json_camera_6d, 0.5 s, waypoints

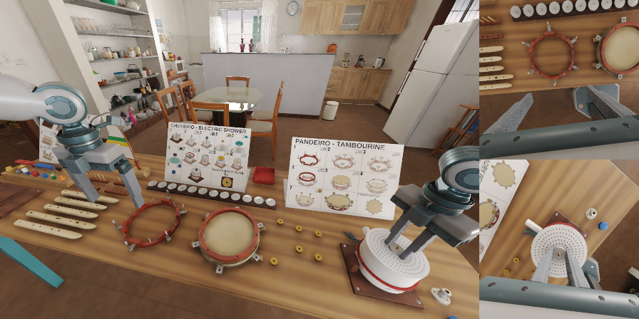R 420 233 456, 0 83 55, 27 53 -80, 29. L -337 109 469, 0 83 55, 99 8 -13, 128. Base. Camera 586, 0 -83 -55
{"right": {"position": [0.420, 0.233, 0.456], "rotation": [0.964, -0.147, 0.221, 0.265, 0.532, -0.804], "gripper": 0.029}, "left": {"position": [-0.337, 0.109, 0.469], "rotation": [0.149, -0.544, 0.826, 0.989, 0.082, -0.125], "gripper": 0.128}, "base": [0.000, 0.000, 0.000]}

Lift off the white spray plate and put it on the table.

{"right": {"position": [0.438, 0.198, 0.439], "rotation": [0.973, -0.127, 0.193, 0.232, 0.536, -0.812], "gripper": 0.000}, "left": {"position": [-0.337, 0.109, 0.469], "rotation": [0.149, -0.545, 0.825, 0.989, 0.082, -0.125], "gripper": 0.128}, "base": [0.000, 0.000, 0.000]}
